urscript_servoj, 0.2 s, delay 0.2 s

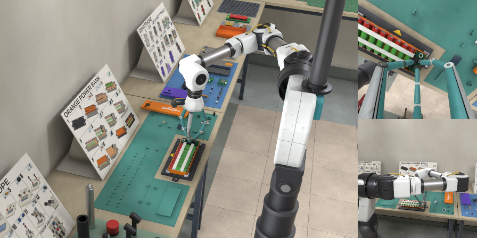R joints 73 69 -90 113 -102 77 -45, 403 -285 44, 0 1 -100, 1 -100 -1, 21, tips 0 -18 199, 14 8 198, -14 8 198. Torso joints 405. Base. Camera 65 1356 1227, 20 -81 -55, -96 -27 6
servoj([1.2816, 1.2119, -1.5771, 1.9748, -1.7876, 1.3456, -0.7894])
rq_move(224)
set_thumb([0.000, -0.018, 0.199])
set_index([0.014, 0.008, 0.198])
set_middle([-0.014, 0.008, 0.198])
set_torso([0.405])
set_base([0.000, 0.000, 0.0000])

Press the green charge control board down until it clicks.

servoj([1.2745, 1.2058, -1.5801, 1.9711, -1.7944, 1.3387, -0.7849])
rq_move(220)
set_thumb([0.000, -0.019, 0.200])
set_index([0.016, 0.009, 0.200])
set_middle([-0.016, 0.009, 0.200])
